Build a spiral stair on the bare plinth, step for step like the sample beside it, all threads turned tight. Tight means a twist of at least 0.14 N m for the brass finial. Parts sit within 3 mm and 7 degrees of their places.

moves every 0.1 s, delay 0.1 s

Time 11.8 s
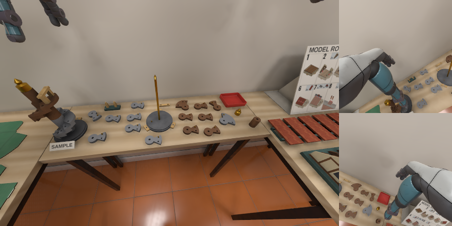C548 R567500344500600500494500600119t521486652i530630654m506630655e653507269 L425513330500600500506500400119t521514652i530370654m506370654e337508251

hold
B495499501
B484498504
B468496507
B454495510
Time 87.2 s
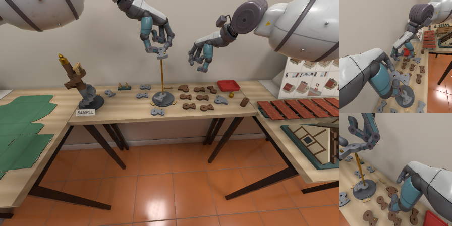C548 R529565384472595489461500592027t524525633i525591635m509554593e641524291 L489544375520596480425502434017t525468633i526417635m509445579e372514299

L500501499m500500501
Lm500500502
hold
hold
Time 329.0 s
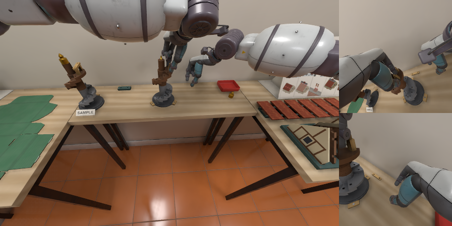C548 R527587393474596492469499595022t521528653i523588655m509554593e636531297 L498556371480597514534521408007t521461653i524423655m509446589e406500314

Lm500500503
hold
hold
L500493500m500500501e501493498
L500486500
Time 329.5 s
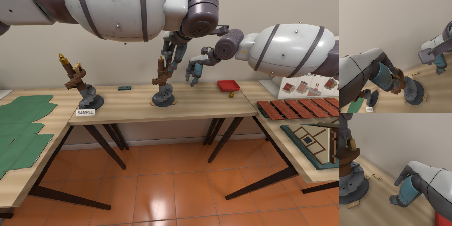C548 R527587393474596492469500595022t521528653i523588655m509554593e636531297 L498555371480597514534521408006t521461653i524422655m509446592e406499314

L500483500
L500487499
L499491500
hold
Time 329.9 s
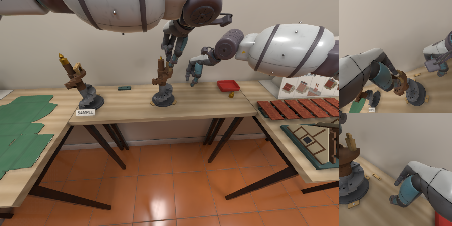C548 R527587393474596492469499595022t521528653i523588655m509554593e636531297 L498549371480597514534521408006t521461653i524422655m509446593e406497313

hold
L500500500
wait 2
Lt500502501i499497501
Lt499513503i498485503
Lt500530503i498469503
Lt501543499i499462499
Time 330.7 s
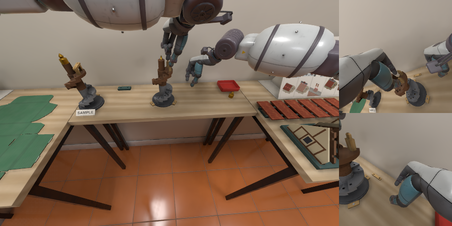C548 R527587393474596492469499595022t521528653i523588655m509554593e636531297 L498549371480597514534521408019t521469655i522412657m509446593e406496313

Lt501536497i500465495
Lt500524496
Lt500511497
hold
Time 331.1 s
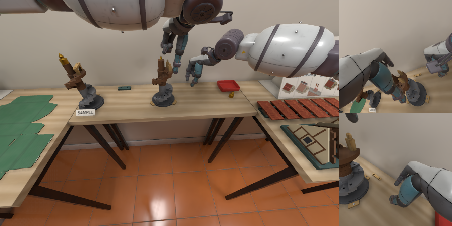C548 R527587393474596492469499595022t521528653i523588655m509554593e636531297 L498549371480597514534521408081t521511653i522373654m509446593e406496313

hold
L500496501499503500500t500496501i500504501
L500491503499507500500t500492502i500507502
L499483506499511500500t500489501i500510501
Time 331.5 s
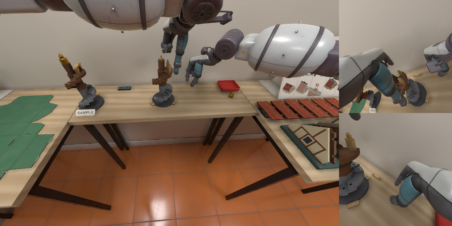C548 R527587393474596492469499595022t521528653i523588655m509554593e636531297 L498548372480597514531520407081t522511652i522374654m509446593e404496312

L499477508499515500500t500489500i500510500e485491490
L499473509498517500500t500489500i500510500
L498472510498518500500t500490500i500510500
L498472511498519500500t500490500i500510500
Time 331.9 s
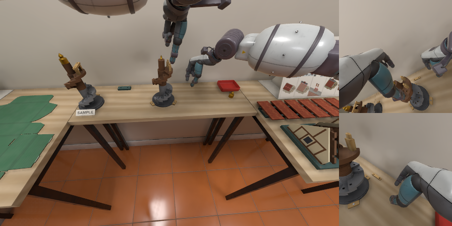C548 R527587393474596492469499595022t521528653i523588655m509554593e636531297 L498538375483597516510518402060t522497653i522387655m509446593e398493308

L498473511498519500500t500490496i500511494e482497490
L499474511499519500500t500491492i500505497
L499476510499519500500t500497496i500504493
L499480510498519500500t500499497
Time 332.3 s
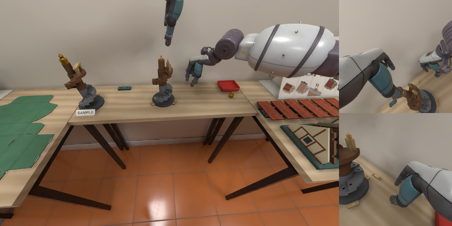C548 R527588393474596492469499595022t521528653i523588655m509554593e636531297 L497527380486597518482515403041t522484648i522399651m509446593e392493305

L498484511498519500500t500499497i500501499
L498489511498518500500t502499498i500500499
L498494510499518500500t498499498e493508499
L499500510499519501500t499500500e493511500
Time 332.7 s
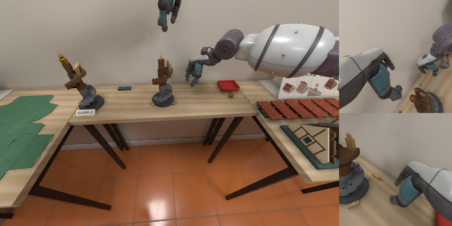C548 R527588393474596492469499595022t521528653i523588655m509554593e636531297 L497521384490598518457512411040t523484646i522401647m509446593e388496305

L499508510499519501500e493516502
L499520511499519501500e493523504
L498530511499518501500e494526505
L498543510499518501500e493531505
